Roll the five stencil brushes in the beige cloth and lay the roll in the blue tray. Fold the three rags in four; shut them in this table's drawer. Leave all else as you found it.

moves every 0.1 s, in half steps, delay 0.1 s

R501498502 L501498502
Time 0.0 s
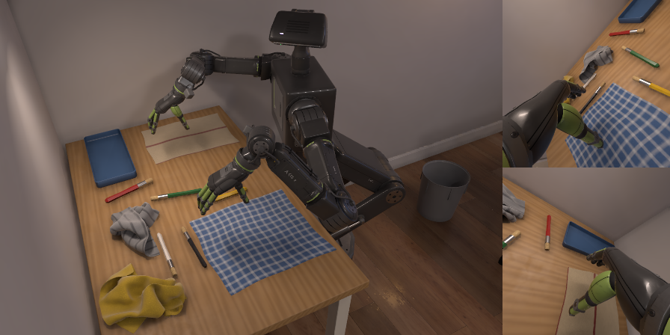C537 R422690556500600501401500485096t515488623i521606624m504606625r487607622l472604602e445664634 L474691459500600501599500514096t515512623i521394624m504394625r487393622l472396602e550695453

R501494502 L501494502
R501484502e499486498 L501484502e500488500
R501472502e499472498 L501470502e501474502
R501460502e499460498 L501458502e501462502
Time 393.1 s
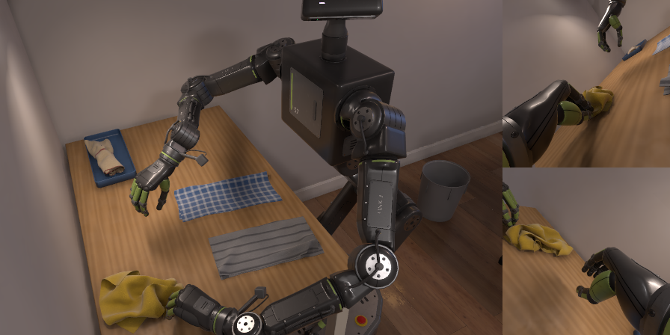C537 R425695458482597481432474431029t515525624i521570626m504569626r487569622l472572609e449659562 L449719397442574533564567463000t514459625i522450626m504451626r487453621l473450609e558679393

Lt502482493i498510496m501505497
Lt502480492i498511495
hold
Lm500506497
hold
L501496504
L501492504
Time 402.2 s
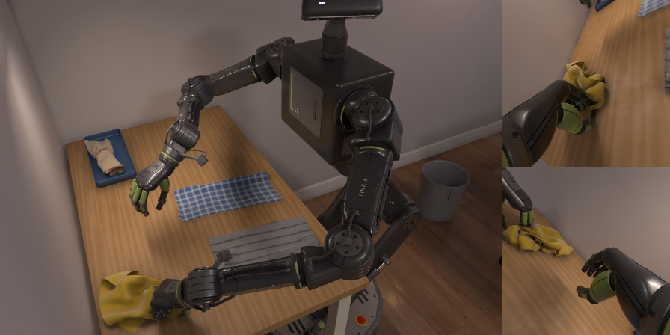C537 R425695458482597481432474431029t515525624i521570626m504569626r487569622l472572609e449658562 L446721396495600503586506450021t515472625i521436625m504437625r487435621l472436609e542656383

L499500503t500495500i500504500m500505500r500504500l500504500
Lt500494500i500504500m500505500r500504500l500504500
L499502503t500494500i500504500m500505500r500504500l500504500
L499502503t500494499i500504500m500505500r500504500l500504500
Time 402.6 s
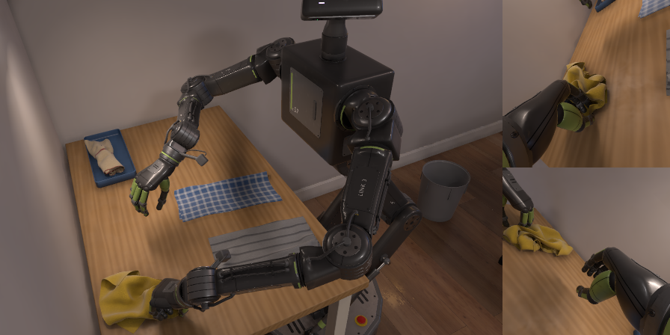C537 R425695458482597481432474431029t515525624i521570626m504569626r487569622l472572609e449658562 L446721396494600503586507450008t515465625i521441625m504444625r487441621l472442609e541656383

Lt500494499i500504500m500505500r500504500l500504500
L501504502t500495500i500504500m500505500r500504500l500504500
L500504504i500504500m500504500r500505500l500504500
Lt500496500i500505500m500504500r500505500l500504500
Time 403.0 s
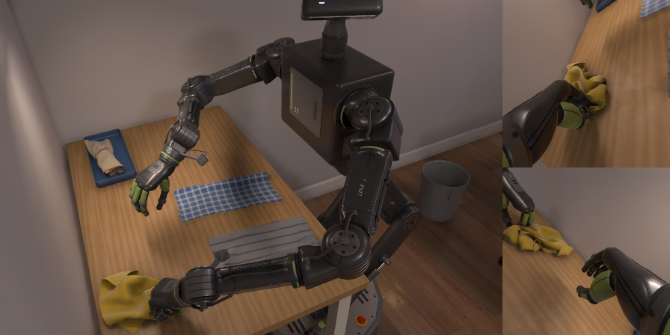C537 R425695458482597481432474431029t515525624i521570626m504569626r487569622l472572609e449658562 L445721396494600503586507450000t515461625i521445625m504449625r487446621l472447609e540656384

L501504502t500493499i500505500m500504500r500505500l500504500
L501504502t500492499i500506499m500504500r500505500
L501504502t500496499m500501500
Lt501491497i499505498m500501499
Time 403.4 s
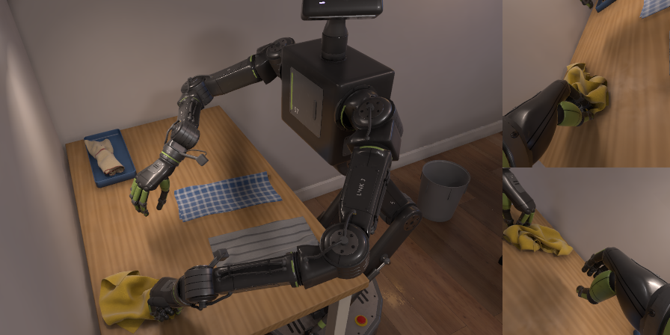C537 R425695458482597481432474431029t515525624i521570626m504569626r487569622l472572609e449658562 L445721397494600503586507450000t515461626i522448626m504452625r487451622l472451609e540656384

Lt501486495i499508497m500502498
Lt501483495i499508497m500503499
hold
hold
hold
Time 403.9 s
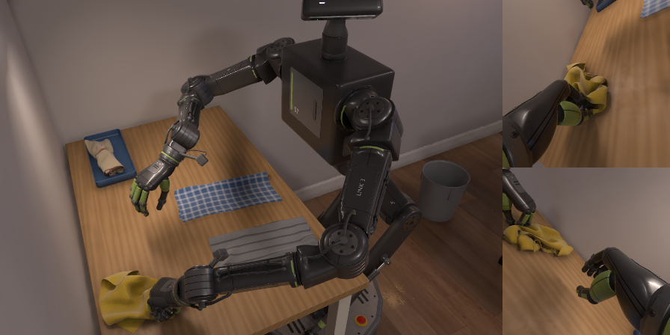C537 R425695458482597481432474431029t515525624i521570626m504569626r487569622l472572609e449658562 L444721397494600503586507450000t514458625i522447626m504453625r487452621l472451609e540656384

hold
Rt500493500i500507500m500508500r501507500l500507500 Lt502484494i498511496
Lt502481492i498513495m501503498
Lt502480492
Rt500497500
Lm500503498
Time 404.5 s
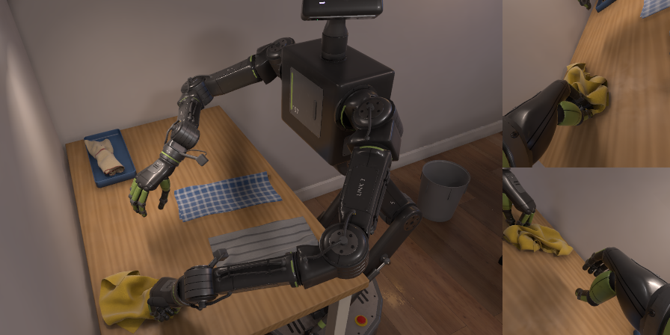C537 R425695458482597481432474431042t515519624i521576626m504576626r488576622l472578609e449658562 L444721397494600503586507450000t514457625i522447626m504453625r487452621l472451609e540656384

hold
R501498504 L503502503
R501496508500498500500 L503498503
R500494515500496500500 L503494501
R499494520498496501500 L503486501
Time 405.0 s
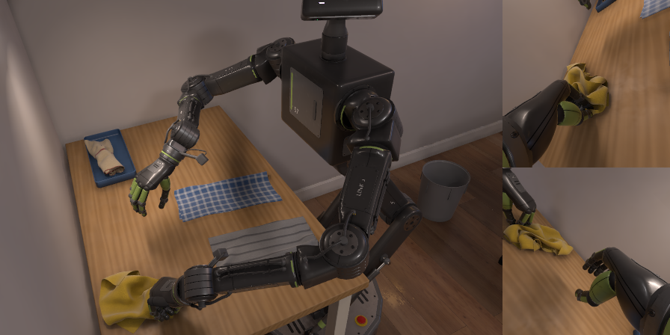C537 R425694460482597481433474430044t515518624i521577626m504577626r488576622l472578609e449658564 L445721397495600503586506450000t514457625i522447626m504453624r487452621l472451609e540656384

R501494523498496501500 L503476503
R500492528500494500500 L501466504501500502500
R499490530500494500500 L500458504
R499492530498494501500 L496448506501500504500
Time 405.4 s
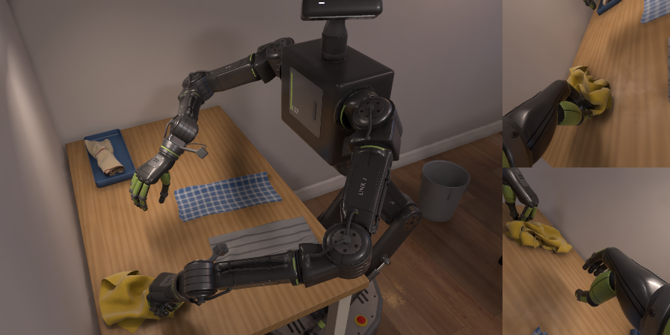C537 R425693464482596480436473428044t515518624i521577626m504577626r488576622l472578609e450657568 L445716397494600504586507450000t514457625i522447626m504453624r487452621l472451609e541655383

R499492530498492501500 L495442508502500506500
R498490533498492501500 L494436511503500507500
R499488535499492503500 L492432512505500507500
R501490536500492500500 L492434512505500507500
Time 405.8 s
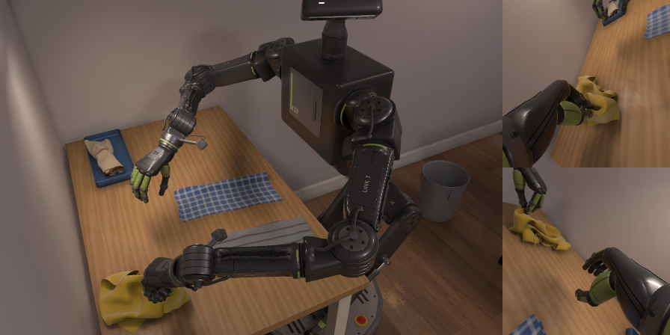C537 R424692471483596478440472425044t515518624i521577626m504577626r488576622l472578609e451655576 L443704399490599506586512450000t514457625i522447626m504453624r487452621l472451609e542651381

R501490536500492500500 L492434514505500507500e499474492
R500490534498492501500 L489432517506498509500
R499490537498492501500 L486428520506498509500
R499488537498492501500 L487428522504498509500
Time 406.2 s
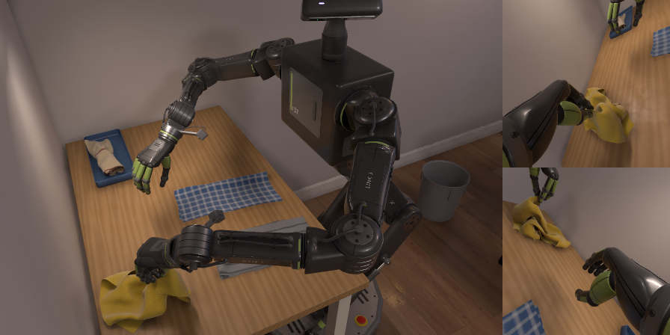C537 R424690479483596476445471422044t515518624i521577626m504577626r488576622l472578609e454650587 L440687402483598510585519452000t514457625i522447626m504453624r487452621l472451609e542645379

R500488534498492501500 L486426525504496511500
R502490532498492501500 L484426525506496510500
R502490532498492501500 L485426527506496510500
R502490532498494501500 L485426527506496510500
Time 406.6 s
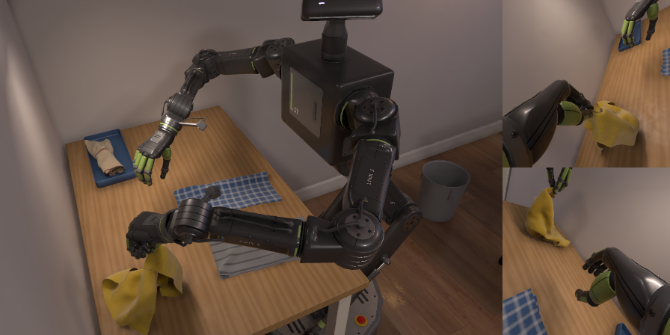C537 R424688486484595474450469419044t515518624i521577626m504577626r488576622l472578609e457646594 L436672408476596513585528455000t514457625i522447626m504453624r487452621l472451609e541641379

R500488534499494503500 L486424529507498512500
R502486533497492503500 L486426529505498513500e487476501
R502486533496492501500 L485424532506496515500
R503486535496492501500 L485420534508494514500
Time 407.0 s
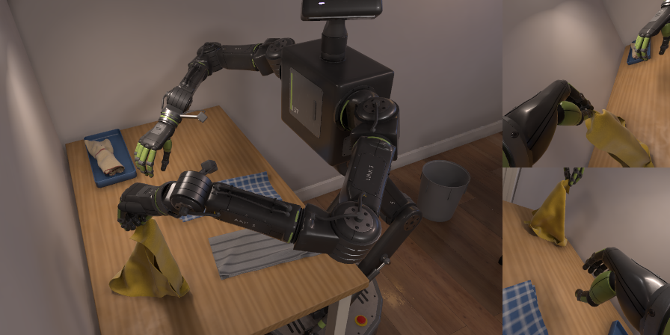C537 R424685493484594471455467417044t515518624i521577626m504577626r488576622l472578609e461642601 L432656414466593516583538458000t514457625i522447626m504453624r487452621l472451609e539637379

R503486535496492501500 L486418536508494516500
R503486535496492501500 L483414534507496519500
R504486533496492501500 L486420536508496516500
R503488529498492501500 L487426533508496514500
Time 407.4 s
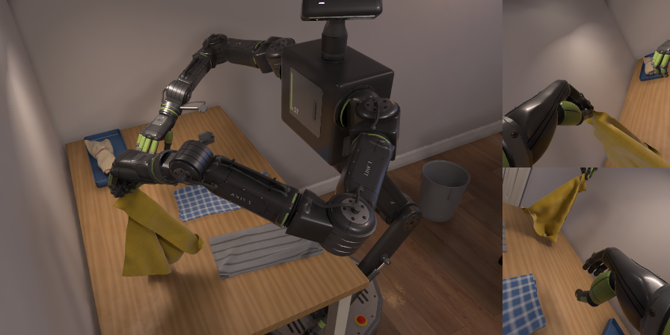C537 R424683500485593467460464416044t515518624i521577626m504577626r488576622l472578609e466638608 L427638422455587521579549464000t514457625i522447626m504453624r487452621l472451609e536633380

R503490525498494501500 L489436528505496513500e483478507
R503492518498496501500 L492448523504496511500e487482505
R503492512498496501500 L496464517504498509500e489488504
L498484507e496496501
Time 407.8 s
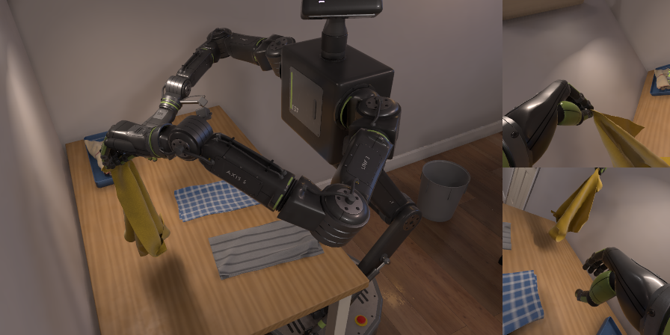C537 R424681504486593466464463415044t515518624i521577626m504577626r488576622l472578609e469635611 L425628427448583522576557467000t514457625i522447626m504453624r487452621l472451609e533629381

hold
hold
hold
R503498501
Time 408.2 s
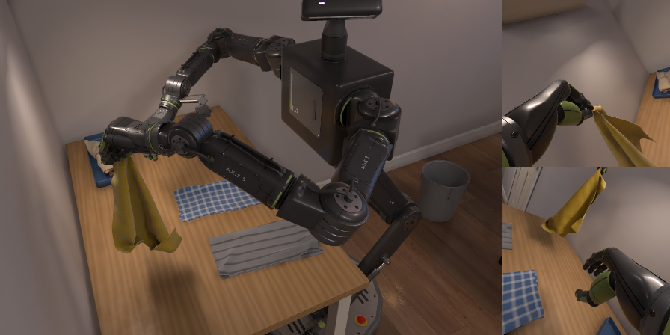C537 R424681504486593465464463415044t515518624i521577626m504577626r488576622l472578609e469635611 L424627427447582523575557467000t514457625i522447626m504453624r487452621l472451609e533629381

hold
hold
hold
hold
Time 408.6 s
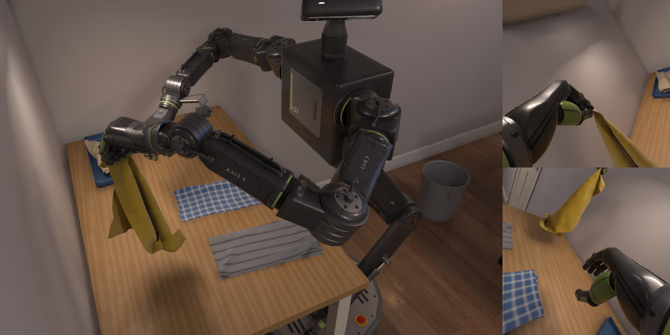C537 R424681505486593465464463415044t515518624i521577626m504577626r488576622l472578609e469635611 L424627427447582523575557467000t514457625i522447626m504453624r487452621l472451609e533629381

L504498499
R504500499 L506500498
hold
hold
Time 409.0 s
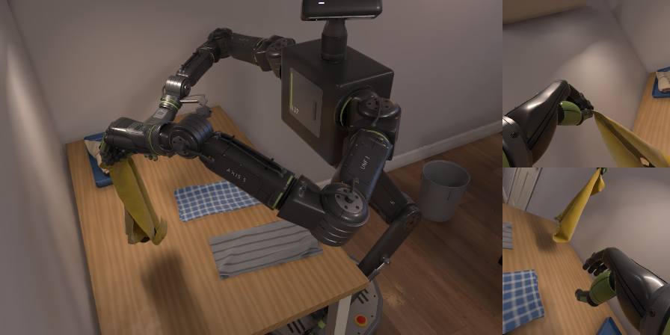C537 R424681504486593465464463415044t515518624i521577626m504577626r488576622l472578609e469635611 L425627427447582523575557467000t514457625i522447626m504453624r487452621l472451609e533629381

hold
R502496499
hold
hold
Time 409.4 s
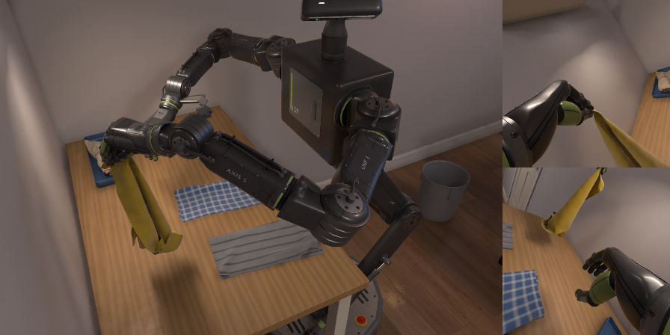C537 R424681504486593465464463415044t515518624i521577626m504577626r488576622l472578609e469635611 L425627427447582523575557467000t514457625i522447626m504453624r487452621l472451609e533629381

R502498499
hold
hold
hold
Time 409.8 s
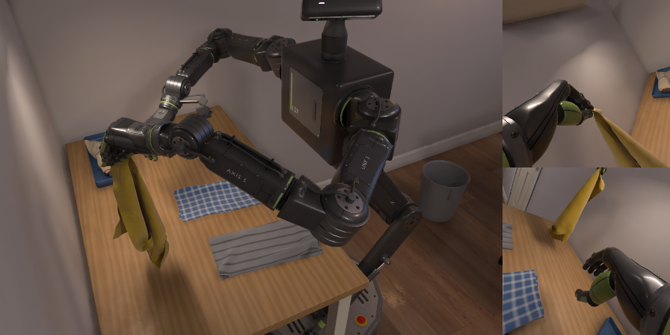C537 R424681504486593465464463415044t515518624i521577626m504577626r488576622l472578609e469635611 L425627427447582523575557467000t514457625i522447626m504453624r487452621l472451609e533629381

hold
hold
hold
hold
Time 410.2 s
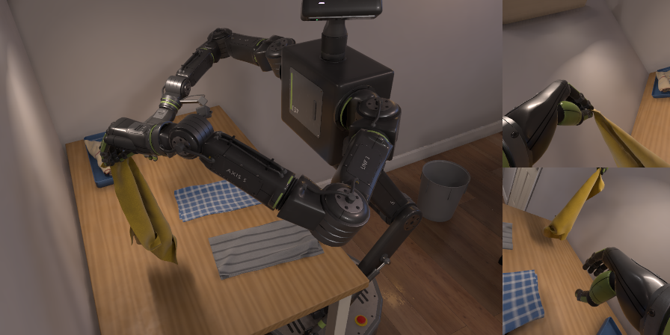C537 R424681504486593465464463415044t515518624i521577626m504577626r488576622l472578609e469635611 L425627427447582523575557467000t514457625i522447626m504453624r487452621l472451609e533629381

hold
hold
hold
hold
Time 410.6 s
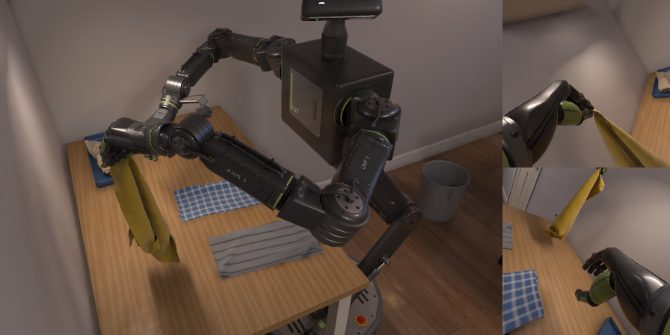C537 R424681504486593465464463415044t515518624i521577626m504577626r488576622l472578609e469635611 L425627427447582523575557467000t514457625i522447626m504453624r487452621l472451609e533629381

hold
hold
hold
hold
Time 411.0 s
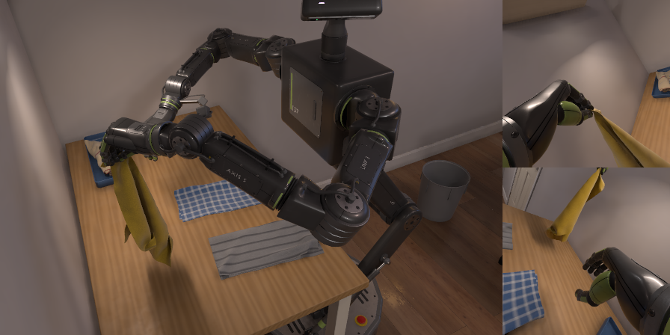C537 R424681504486593465464463415044t515518624i521577626m504577626r488576622l472578609e469635611 L425627427447582523575557467000t514457625i522447626m504453624r487452621l472451609e533629381

hold
hold
hold
hold
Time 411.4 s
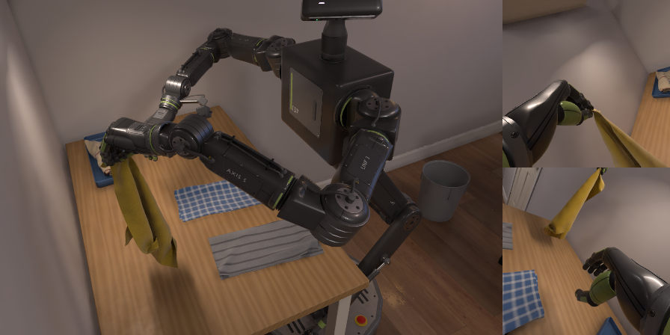C537 R424681504486593465464463415044t515518624i521577626m504577626r488576622l472578609e469635611 L425627427447582523575557467000t514457625i522447626m504453624r487452621l472451609e533629381

hold
hold
hold
hold
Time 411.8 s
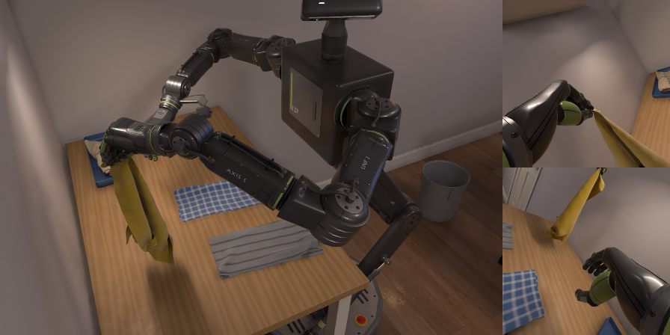C537 R424681504486593465464463415044t515518624i521577626m504577626r488576622l472578609e469635611 L425627427447582523575557467000t514457625i522447626m504453624r487452621l472451609e533629381

hold
hold
hold
hold
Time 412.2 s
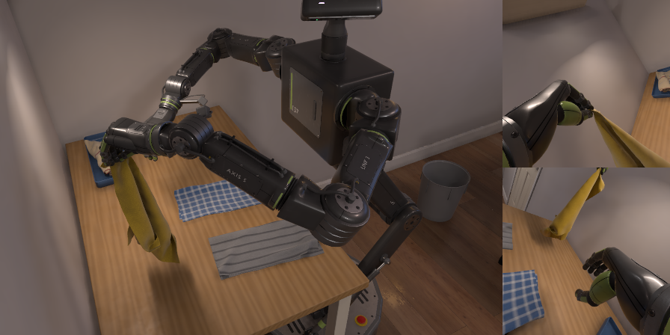C537 R424681504486593465464463415044t515518624i521577626m504577626r488576622l472578609e469635611 L425627427447582523575557467000t514457625i522447626m504453624r487452621l472451609e533629381

hold
hold
hold
hold
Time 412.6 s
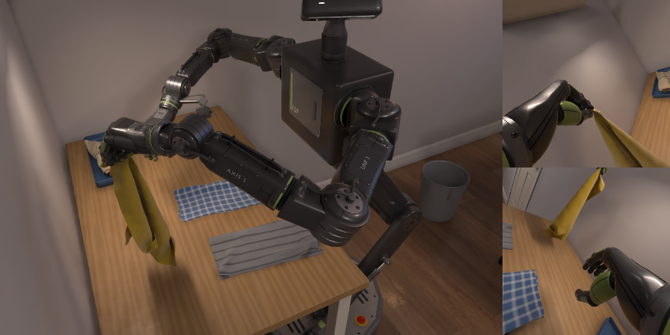C537 R424681504486593465464463415044t515518624i521577626m504577626r488576622l472578609e469635611 L425627427447582523575557467000t514457625i522447626m504453624r487452621l472451609e533629381

hold
hold
hold
hold
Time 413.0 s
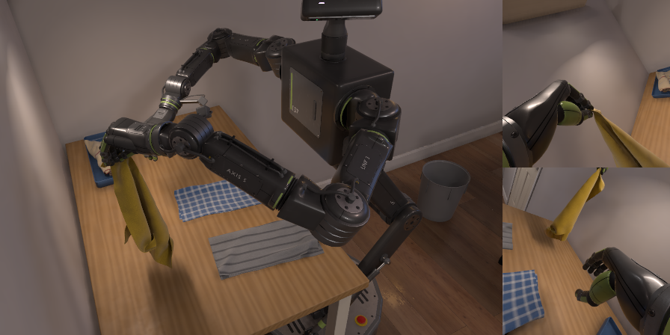C537 R424681504486593465464463415044t515518624i521577626m504577626r488576622l472578609e469635611 L425627427447582523575557467000t514457625i522447626m504453624r487452621l472451609e533629381

hold
hold
hold
hold
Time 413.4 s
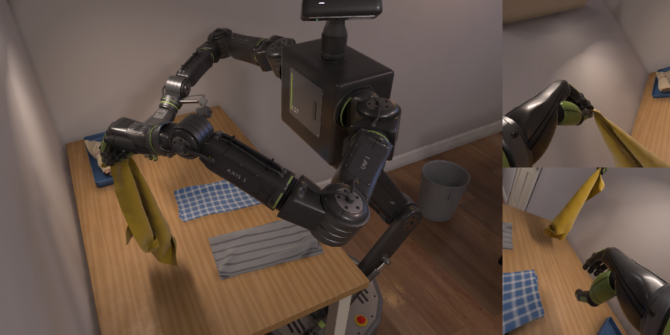C537 R424681504486593465464463415044t515518624i521577626m504577626r488576622l472578609e469635611 L425627427447582523575557467000t514457625i522447626m504453624r487452621l472451609e533629381

hold
hold
hold
hold
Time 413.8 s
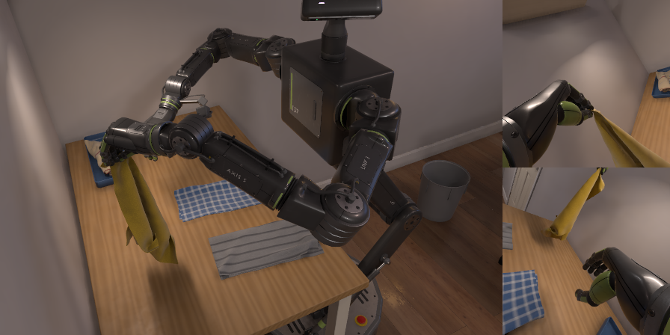C537 R424681504486593465464463415044t515518624i521577626m504577626r488576622l472578609e469635611 L425627427447582523575557467000t514457625i522447626m504453624r487452621l472451609e533629381

hold
hold
hold
hold
hold
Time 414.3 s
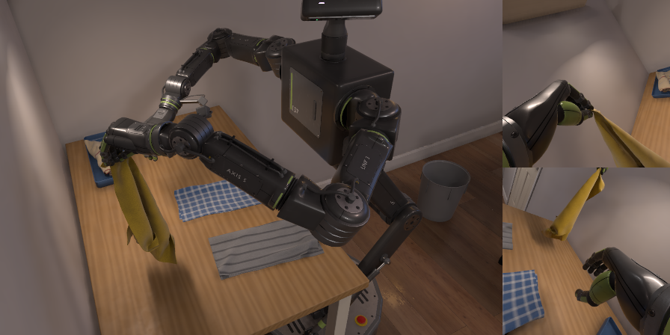C537 R424681504486593465464463415044t515518624i521577626m504577626r488576622l472578609e469635611 L425627427447582523575557467000t514457625i522447626m504453624r487452621l472451609e533629381

hold
hold
hold
hold
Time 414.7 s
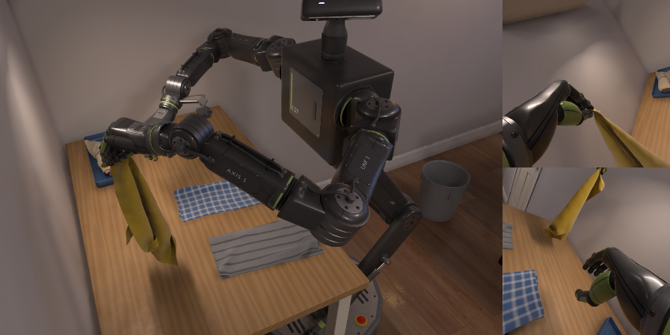C537 R424681504486593465464463415044t515518624i521577626m504577626r488576622l472578609e469635611 L425627427447582523575557467000t514457625i522447626m504453624r487452621l472451609e533629381

hold
hold
hold
hold
